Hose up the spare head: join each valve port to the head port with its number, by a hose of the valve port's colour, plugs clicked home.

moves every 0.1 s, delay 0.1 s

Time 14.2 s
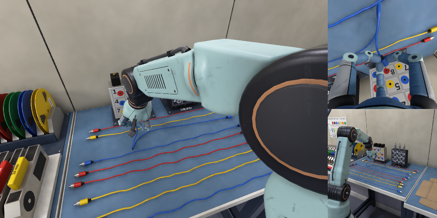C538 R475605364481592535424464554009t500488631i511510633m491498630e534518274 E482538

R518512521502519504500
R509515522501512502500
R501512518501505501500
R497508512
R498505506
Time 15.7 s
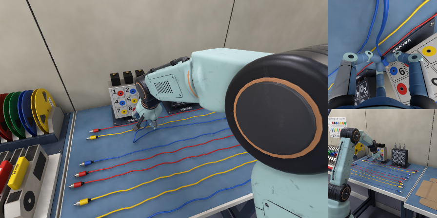C538 R483612377486589543446456572009t500488631i511510633m491498630e532522280 E482538

R496498513501502501500
R497499511
R498500508500501501500
R499500506
R499500505501500500500
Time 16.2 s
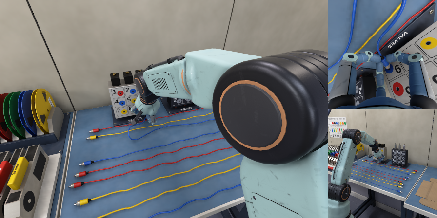C538 R481611383486588544449455574009t500488631i512510633m491498630e530524284 E482538

R499498504503498499500
R500496503505496499500
R501495502506495499500
R502495502507494498500
R502494502508493497500
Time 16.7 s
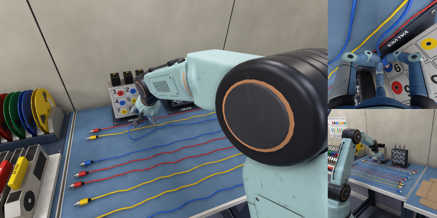C538 R482610384485585550444451567009t500487631i512509633m491497630e531524283 E482538

R502494502509493497500
R502495503510492498500
R502495503510492498500
R503494503510492497500
R502494503510492497500
